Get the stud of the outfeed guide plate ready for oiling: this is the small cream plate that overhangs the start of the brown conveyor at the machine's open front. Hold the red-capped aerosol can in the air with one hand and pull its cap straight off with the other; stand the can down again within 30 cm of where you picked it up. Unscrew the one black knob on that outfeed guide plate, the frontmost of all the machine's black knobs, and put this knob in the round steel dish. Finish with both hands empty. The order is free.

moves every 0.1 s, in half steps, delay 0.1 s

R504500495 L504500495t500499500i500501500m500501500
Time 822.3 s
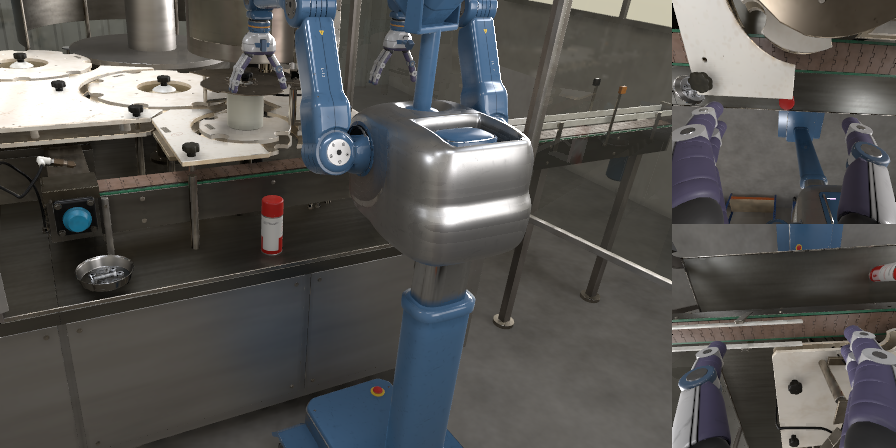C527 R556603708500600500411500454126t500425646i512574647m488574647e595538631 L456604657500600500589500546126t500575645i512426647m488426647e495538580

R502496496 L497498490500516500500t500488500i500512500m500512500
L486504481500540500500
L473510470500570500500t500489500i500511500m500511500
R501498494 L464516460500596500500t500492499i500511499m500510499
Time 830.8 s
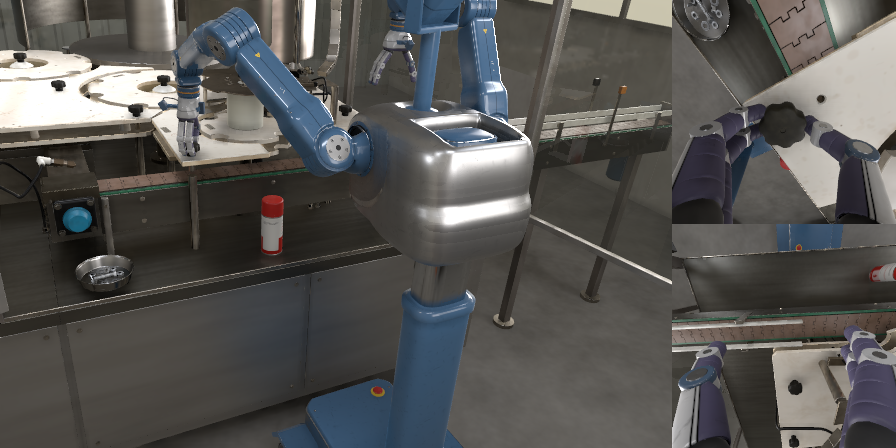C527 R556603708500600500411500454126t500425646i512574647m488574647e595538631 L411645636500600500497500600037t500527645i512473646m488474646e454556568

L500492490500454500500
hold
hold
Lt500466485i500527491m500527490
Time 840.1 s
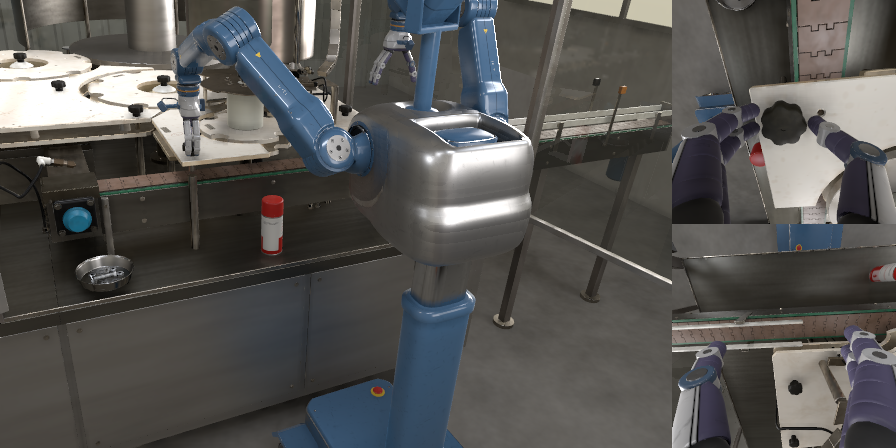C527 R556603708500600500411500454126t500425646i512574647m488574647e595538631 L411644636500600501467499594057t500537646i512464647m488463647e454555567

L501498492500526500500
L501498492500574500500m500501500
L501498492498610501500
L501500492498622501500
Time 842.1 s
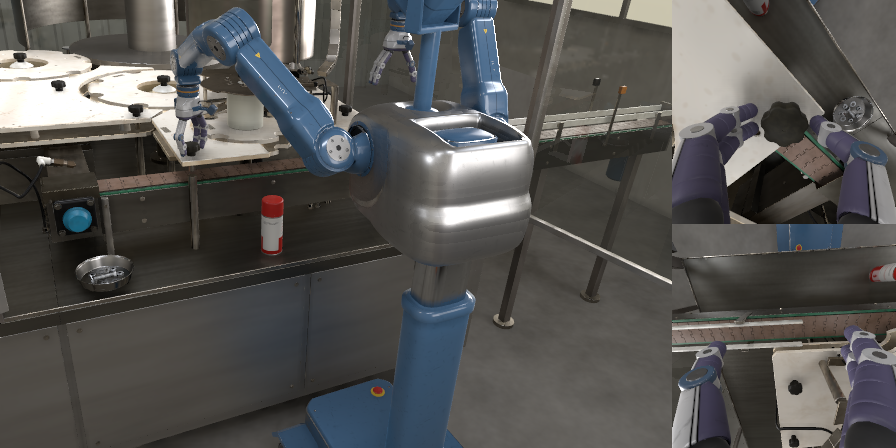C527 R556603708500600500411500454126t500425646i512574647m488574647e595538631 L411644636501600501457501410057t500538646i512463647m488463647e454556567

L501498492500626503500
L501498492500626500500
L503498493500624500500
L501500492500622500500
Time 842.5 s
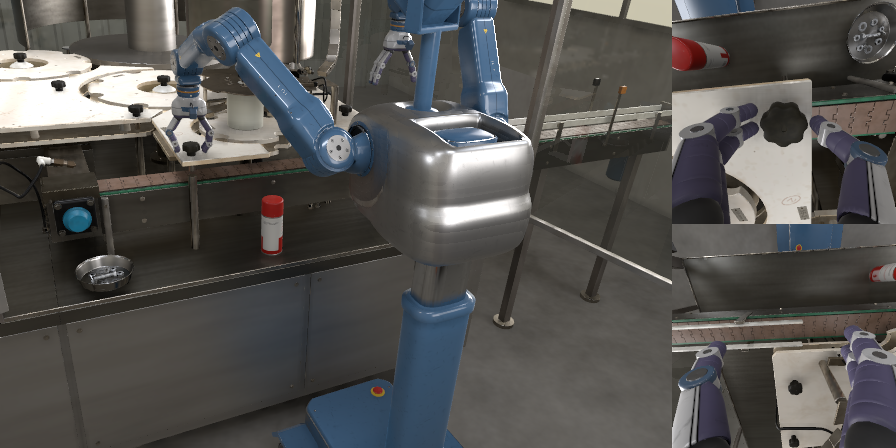C527 R556603708500600500411500454126t500425646i512574647m488574647e595538631 L411644636500600501401500490057t500538646i512463647m488463647e454556567

L501498492498622501500
L501498492498624501500
L503498493501598502500
L503498493500548500500
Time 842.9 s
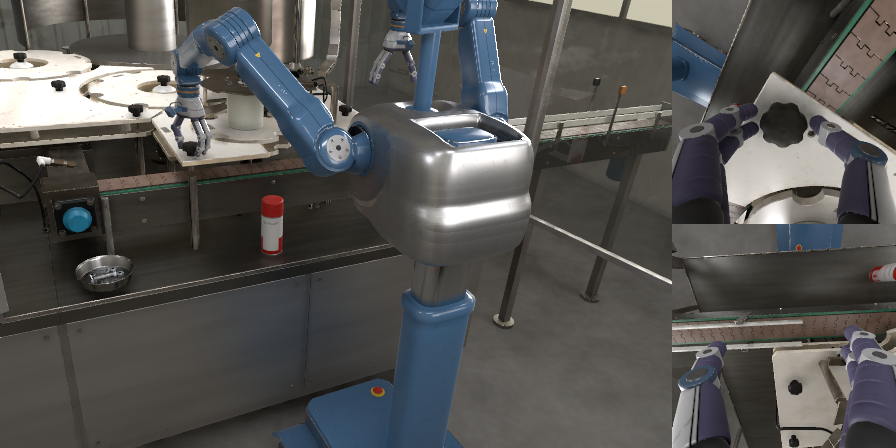C527 R556603708500600500411500454126t500425646i512574647m488574647e595538631 L411645636500600500425500566057t500538646i512463647m488463647e454556567

L501498492500514500500
hold
hold
Lt500495500i500505500m500505500
hold
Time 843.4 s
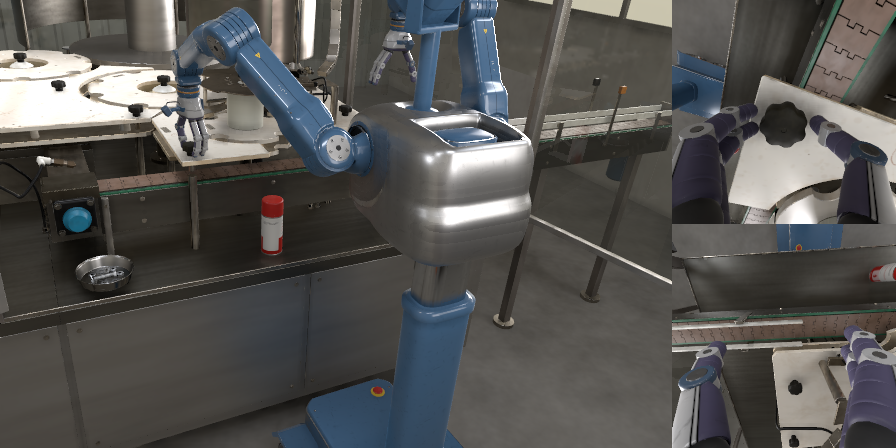C527 R556603708500600500411500454126t500425646i512574647m488574647e595538631 L411645636500600500430500571057t500538646i512463647m488464647e454556567

Lt500495500i500505500m500505500
Lt500494500i500505500m500506500
Lt500494500i500505500m500506500
Lt500494500i500505500m500506500
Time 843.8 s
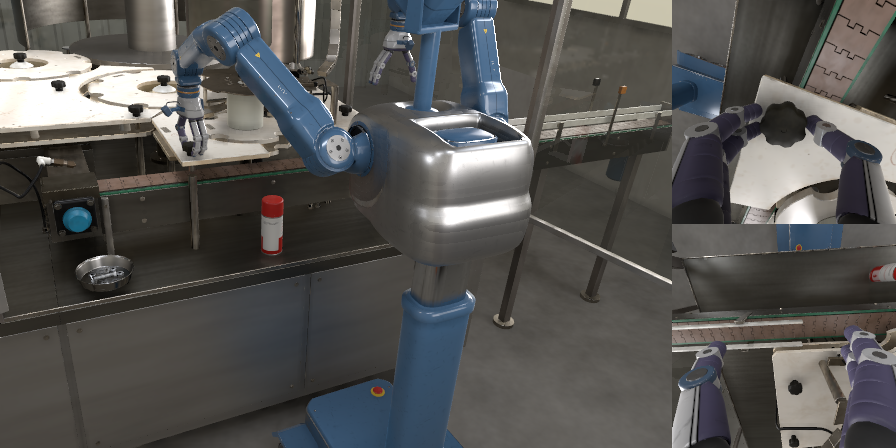C527 R556603708500600500411500454126t500425646i512574647m488574647e595538631 L411645636500600501430500571043t500531646i512470647m488471647e454556567

Lt500500499i500505500m500506500
Lt500491498i500506499m500507498
Lt500473490i500519494m500520493
Lt500458479i500530488m500531487
L500496493500472500500t500455474i500534485m500535484
L501496492500424500500
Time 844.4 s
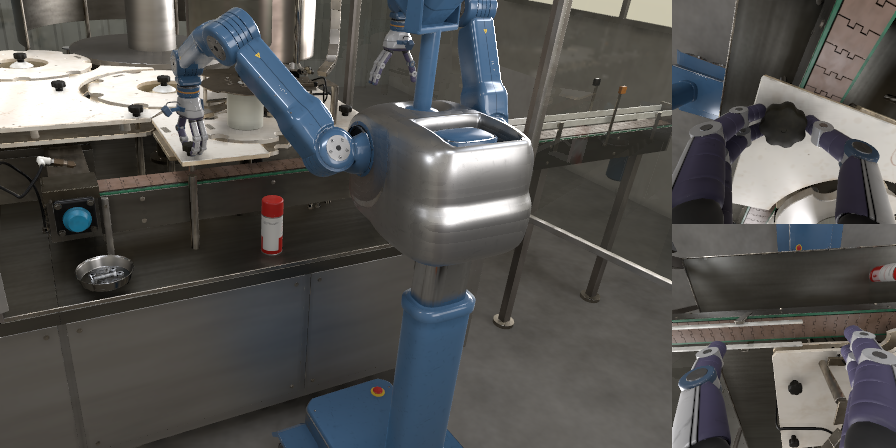C527 R556603708500600500411500454126t500425646i512574647m488574647e595538631 L411645636500600501430500571037t500528645i512473646m488474647e454556567

L501494492500388500500t500456475
L503494490500376500500t500457476
L503494490500374500500i500534485m500536484
L504494492500370500500
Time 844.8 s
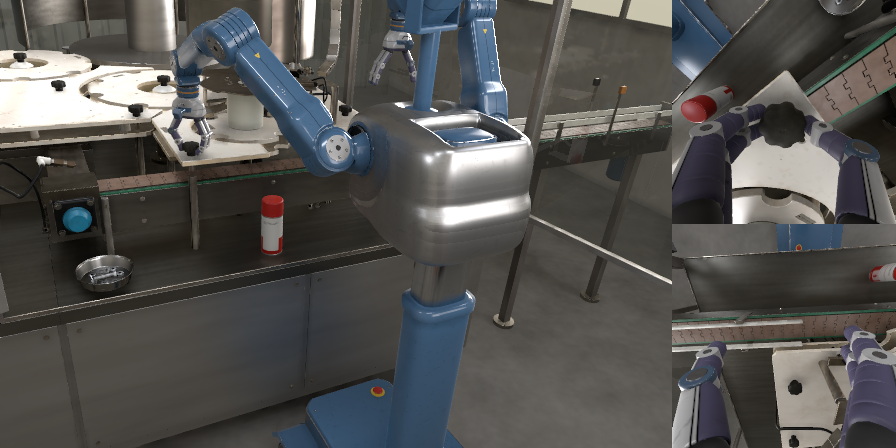C527 R555603708500600500411500454126t500425646i512574647m488574647e595538631 L411645636500600501400500501037t500527645i512473646m488474646e454556567

L504494492500372500500
L503494493500374500500
L503494493500374500500
L504492495500372500500
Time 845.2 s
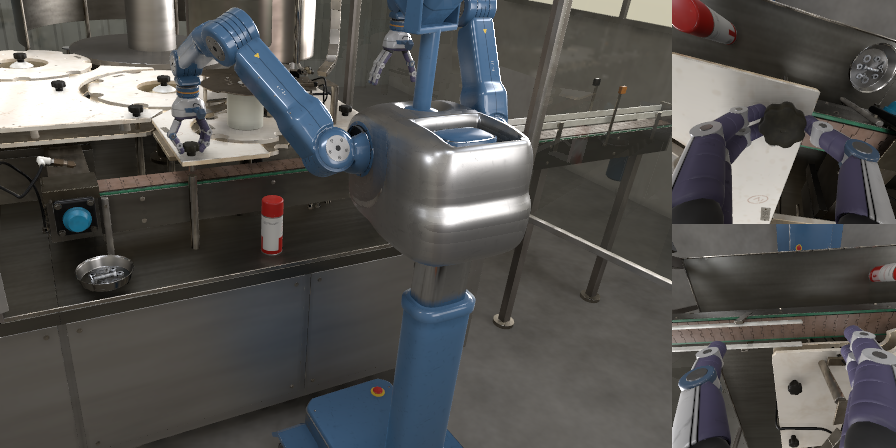C527 R555603708500600500411500454126t500425646i512574647m488574647e595538631 L411645636500600501437501422037t500527645i512473646m488474646e454556567

L504492495500372500500
L504492495500374500500
L502492496500372500500
L502492496500372500500
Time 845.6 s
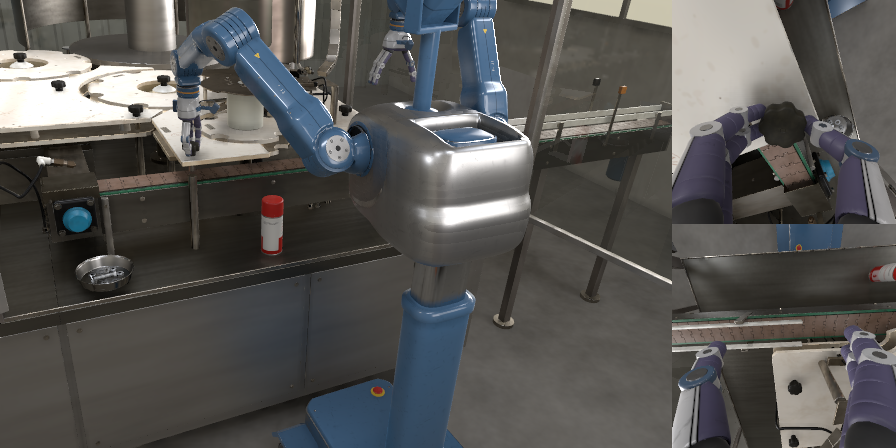C527 R555603708500600500411500454126t500425646i512574647m488574647e595538631 L411645636500600500521500402037t500527645i512473646m488474646e454555567

L502492496500372500500
L501492494500372500500
L499492496500372500500
L499492496500374500500
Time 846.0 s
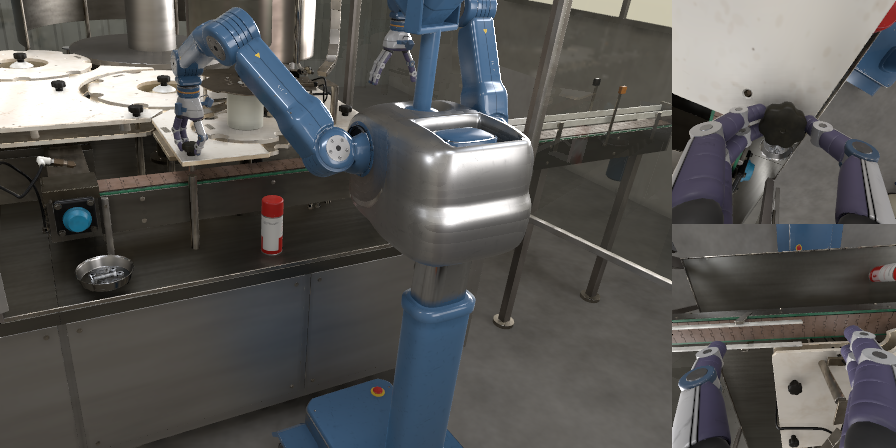C527 R556603708500600500411500454126t500425646i512574647m488574647e595538631 L411645636500600500590500457037t500527645i512473646m488474646e454555567

L499492496500374500500
L499492496500374500500
L498490494500374500500
L498490494500374500500
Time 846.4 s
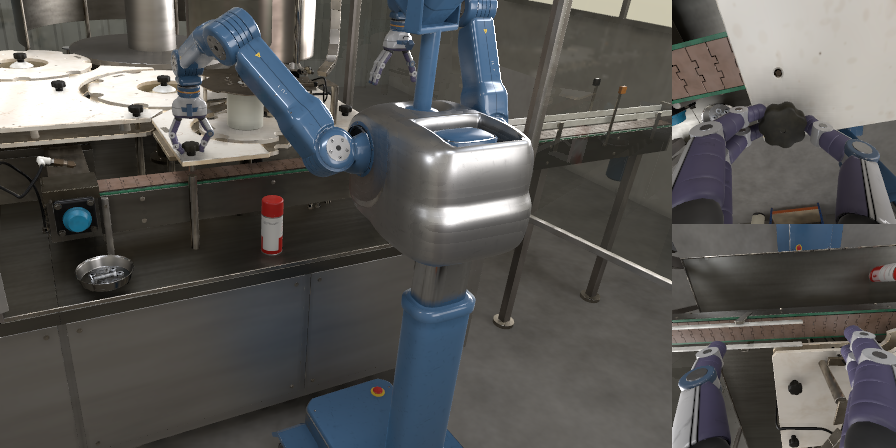C527 R556603708500600500411500454126t500425646i512574647m488574647e595538631 L411645636500600500591500542037t500527645i512473646m488474646e454555568

L500490493500370500500
L500490493501374502500
L499490491501374502500
L499490491501374502500
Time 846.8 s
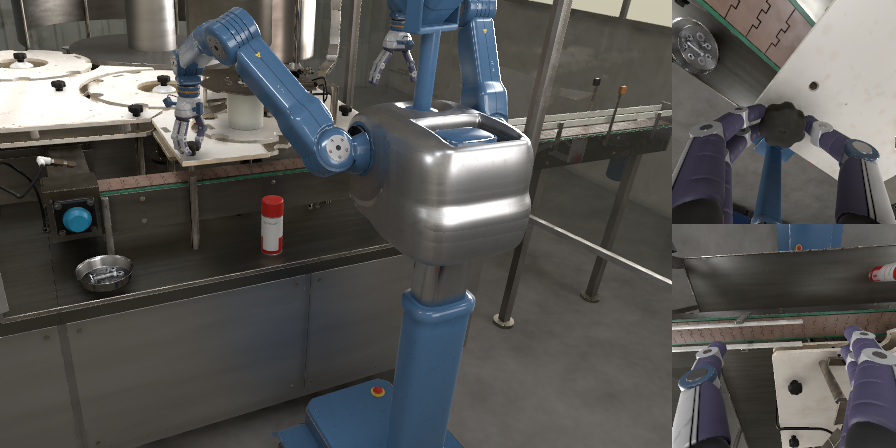C527 R555603709500600500411500454126t500425646i512574647m488574647e595538631 L411645636500600500533500594037t500527645i512473646m488474647e454555568

L499490491500402500500
L500490490500448500500
hold
L501490492501498502500
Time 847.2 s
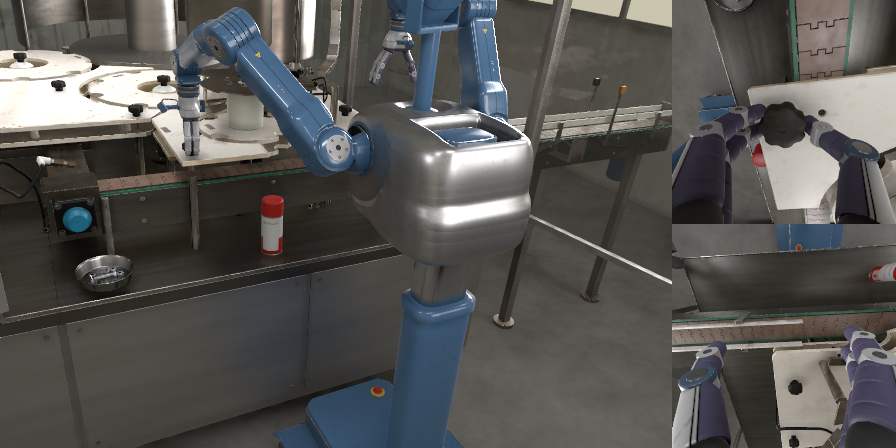C527 R556603709500600500411500454126t500425646i512574647m488574647e595538631 L411645636501600500468501595037t500527645i512473646m488474647e454556568

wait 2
Lt500476491i500519494m500519494
Lt500499500i500501500m500501500
Lt500502500i500498500m500498500
Lt500504500i500496500m500496500
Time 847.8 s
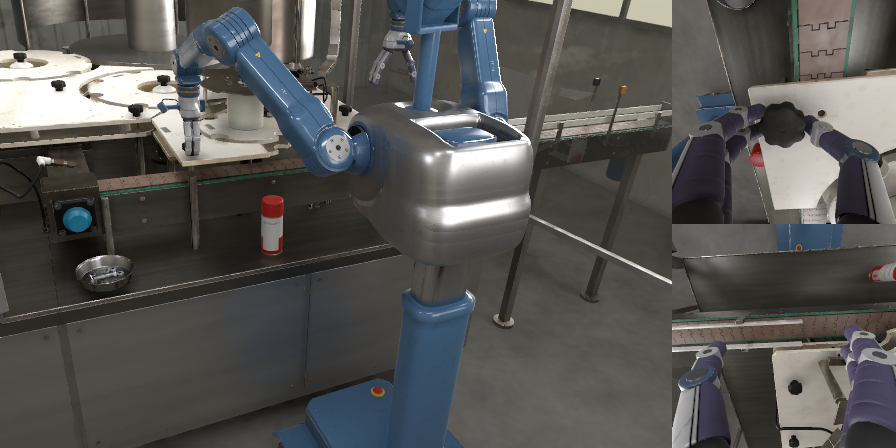C527 R556603709500600500411500454126t500425646i512574647m488574647e595538631 L411644636500600500467500594040t500529645i512472647m488472647e455555568

Lt500508500i500492500m500491500
Lt500509500i500492500m500491499
L501500492t500506500i500495500m500494499
Lm500498500
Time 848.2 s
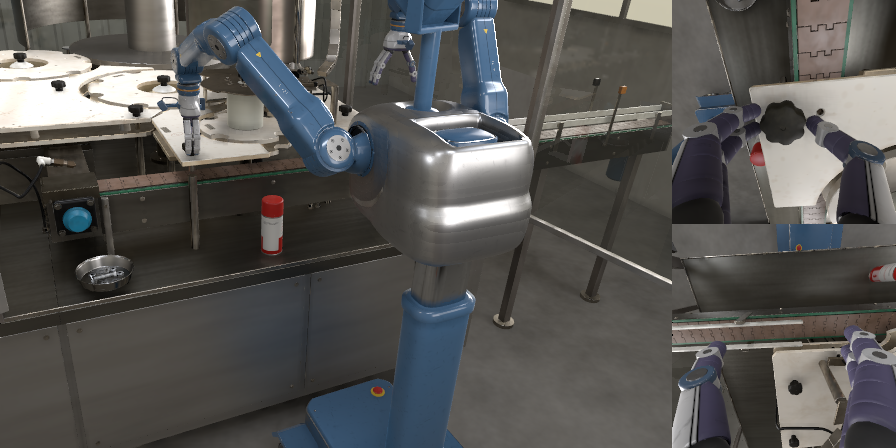C527 R556603708500600500411500454126t500425646i512574647m488574647e595538631 L411643636500600500467500594053t500535645i512465647m488465647e455555567

L501500492500526500500
L501498492500574500500
L501498492500610500500
L501498492500620500500
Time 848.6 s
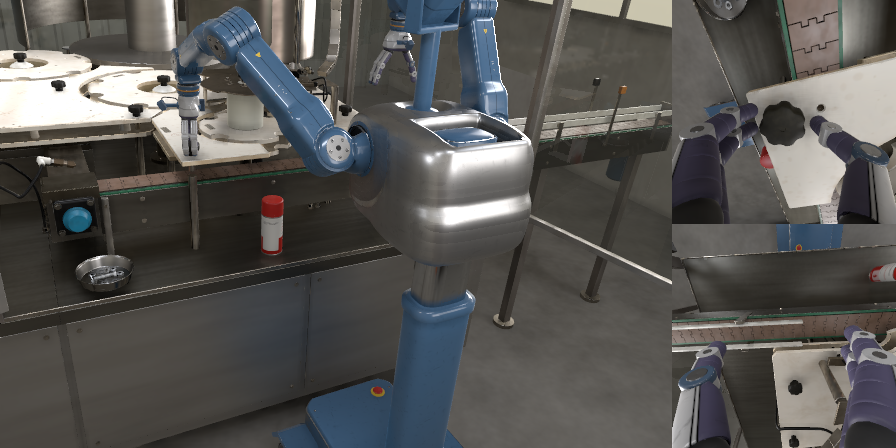C527 R556603708500600500411500454126t500425646i512574647m488574647e595538631 L411644636500600500491500600057t500538645i512464647m488463647e454555567

L501498492500624500500
L501498492500624500500
L501498492500624500500
L501498492501624502500
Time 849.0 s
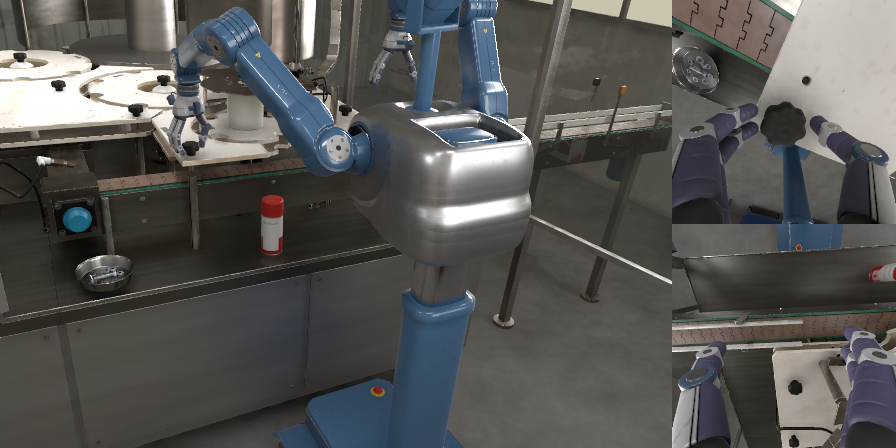C527 R556603708500600500411500454126t500425646i512574647m488574647e595538631 L411644636500600500571499570057t500538645i512464647m488463647e454555567

L501498492501626502500
L501498492498626501500
L501498492498626501500
L503498493500624500500
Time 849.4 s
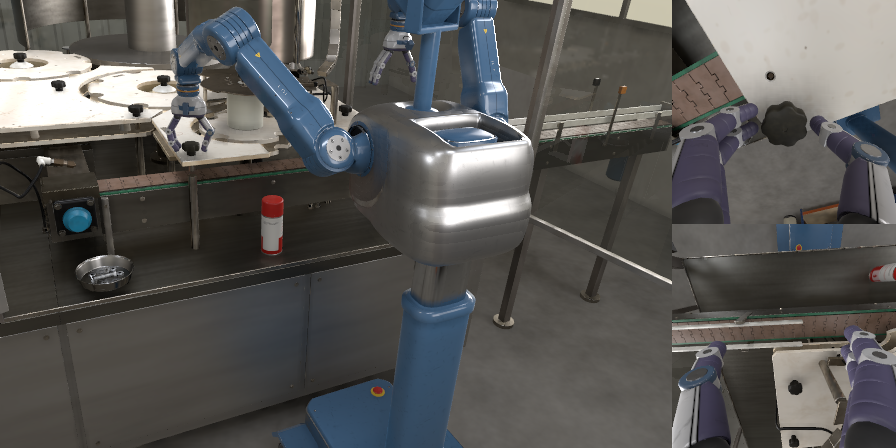C527 R556603708500600500411500454126t500425646i512574647m488574647e595538631 L411644636500600500597500478057t500538645i512464647m488463647e454555568

L503498493500624500500
L501498492500626500500
L501498492500626500500
L501498492500626500500
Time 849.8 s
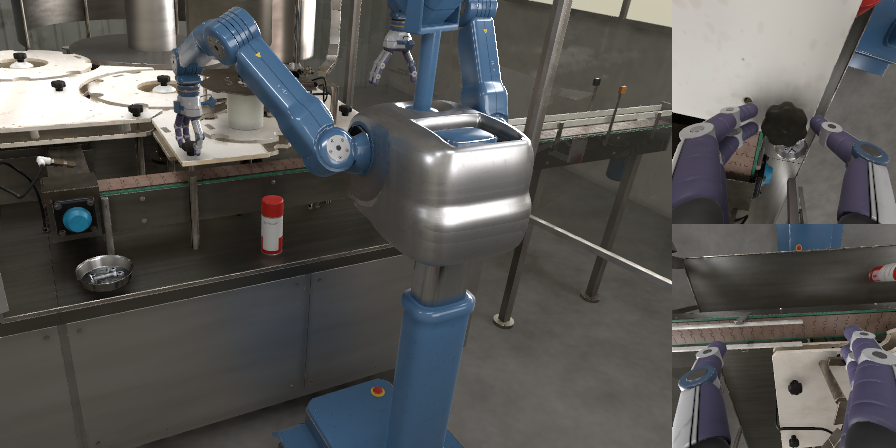C527 R556603708500600500411500454126t500425646i512574647m488574647e595538631 L411644636500600500543500410057t500538645i512464647m488463647e454555567

L501498492500622500500
L501498492500624503500
L501498492500626503500
L501498492500628500500
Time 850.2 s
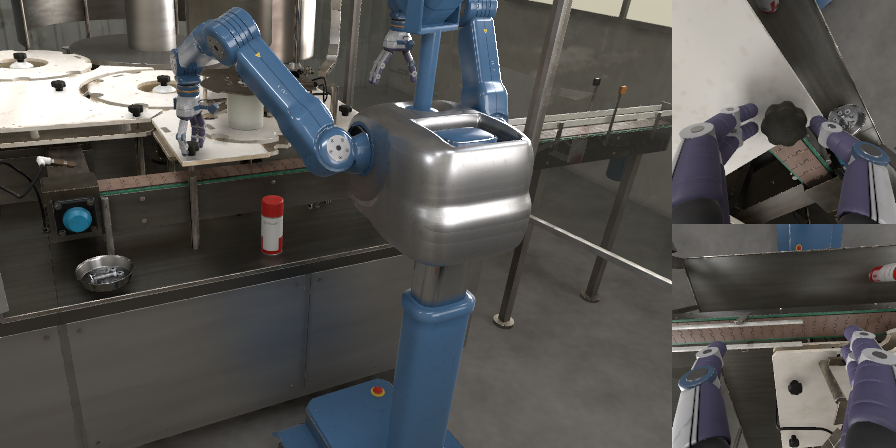C527 R556603708500600500411500454126t500425646i512574647m488574647e595538631 L411644636500600500457500410057t500538645i512464647m488463647e454555567

L501498492500626500500
L501500492500622500500
L501498492498624501500
L503498493498624501500
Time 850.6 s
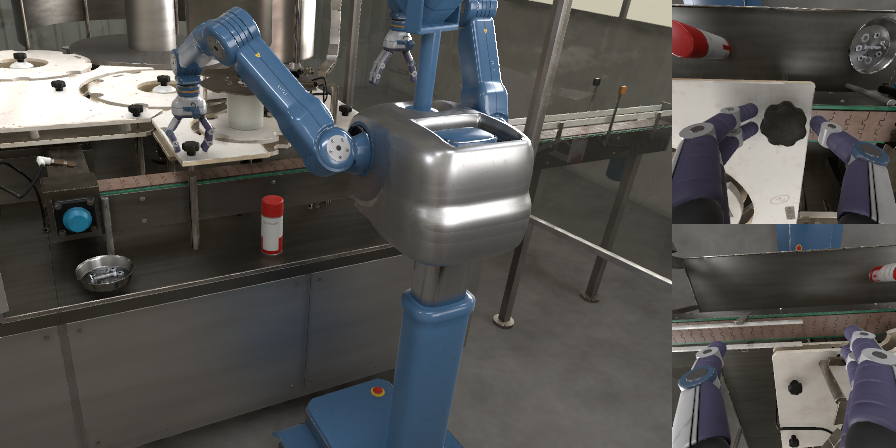C527 R556603708500600500411500454126t500425646i512574647m488574647e595538631 L411644636500600501403500477057t500538645i512464647m488463647e454555567

L503498493500626500500
L501498492500626500500
L500498493501596502500
L500498493501550502500
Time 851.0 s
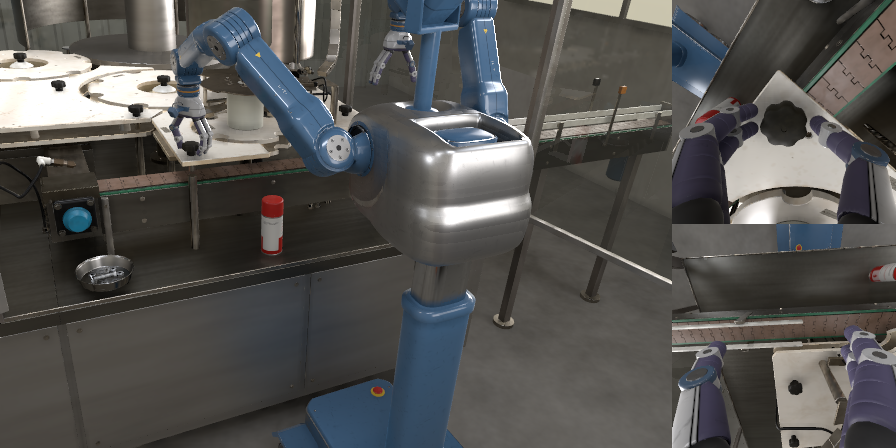C527 R556603708500600500411500454126t500425646i512574647m488574647e595538631 L411644636500600500415500553057t500538645i512464647m488463647e454556567

L501498492
hold
hold
Lt500495500i500505500m500505500
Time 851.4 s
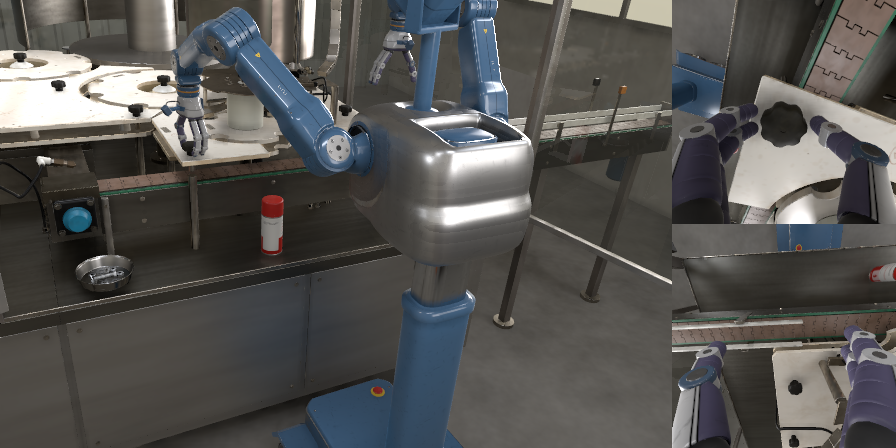C527 R556603708500600500411500454126t500425646i512574647m488574647e595538631 L411644636500600501430499571057t500538645i512464647m488463647e454555567

hold
Li500505500m500505500
Lt500495500i500505500m500506500
Lt500496500i500505500m500505500
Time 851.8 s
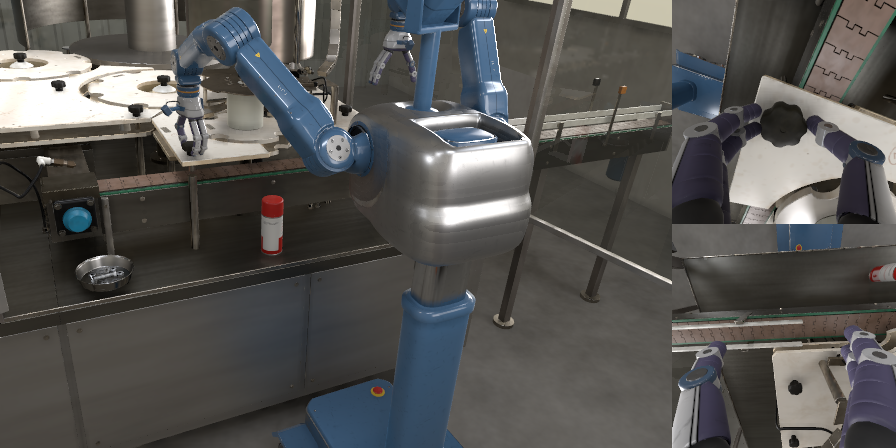C527 R556603708500600500411500454126t500425646i512574647m488574647e595538631 L411644636500600501429499571048t500533645i512468647m488468647e454555567

Lt500495500i500505500m500506500
Lt500501500i500501500m500502500
Lt500484496i500513497m500513497
Lt500467487i500525492m500526491
Lt500456476i500535485m500535484
L501498492499472498500t500457477
L501496492499424498500t500457476i500536485m500536484
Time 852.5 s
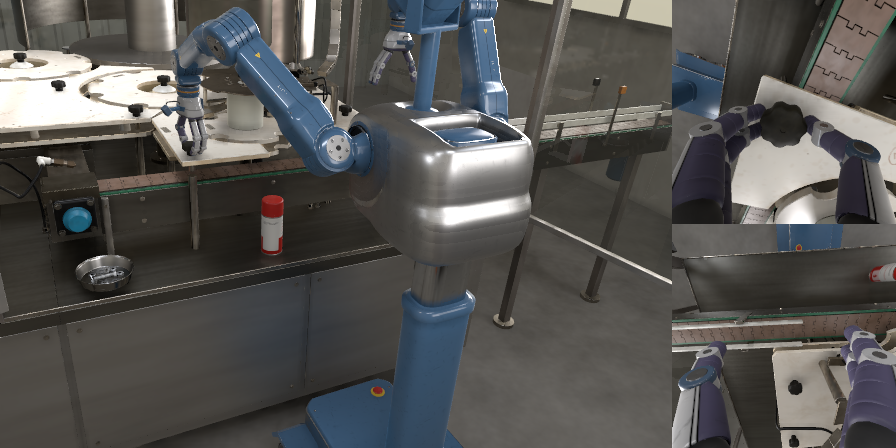C527 R556603708500600500411500454126t500425646i512574647m488574647e595538631 L411644636500600501428500570038t500528645i512473646m488473646e454556567

L501496492500388500500
L503496490500374500500
L504494492500372500500
L503494493500374500500
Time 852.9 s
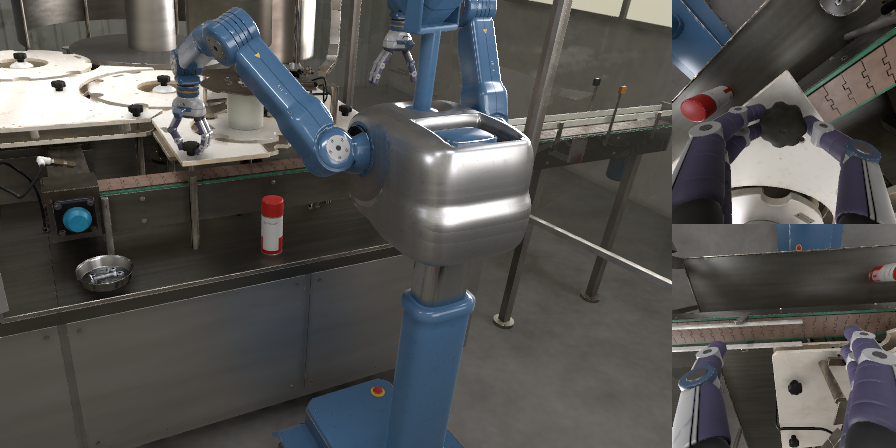C527 R556603708500600500411500454126t500425646i512574647m488574647e595538631 L411644636500600501401500512038t500528644i512473646m488473646e454556567

L503494493500372500500
L503494493500370500500
L504494495500372500500
L504494495500374500500
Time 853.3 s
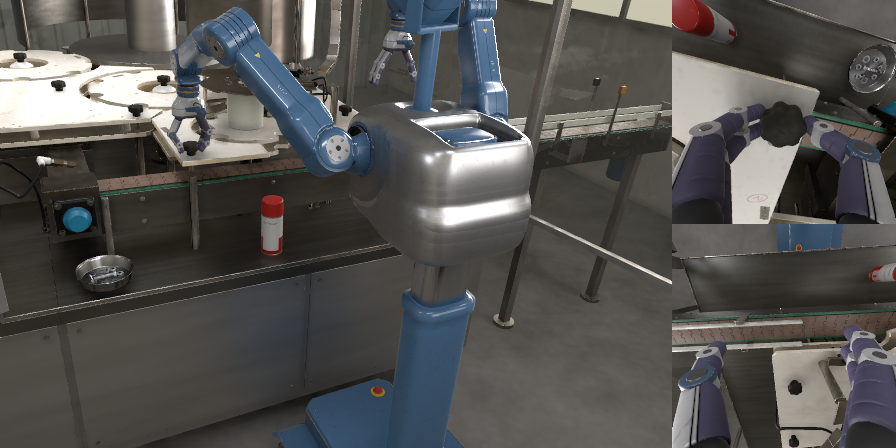C527 R556603708500600500411500454126t500425646i512574647m488574647e595538631 L411644636500600500437500422038t500528644i512473646m488473646e454555567

L502494496500372500500
L502494496500374500500
L502494496500374500500
L501494494502372499500
